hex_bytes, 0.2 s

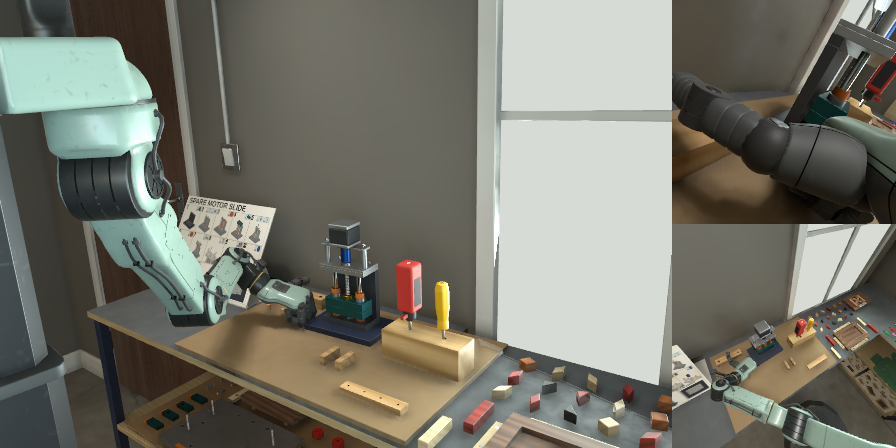R -112 651 1393, 28 96 8, 90 -23 -38, 0, tips 143 32 63, 27 51 77, 7 46 72, -13 44 66. Base. Camera 641, -1 26 97, 100 6 0

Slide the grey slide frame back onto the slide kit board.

82687081E800800800FFF800800800800800800800800800800800800800800800
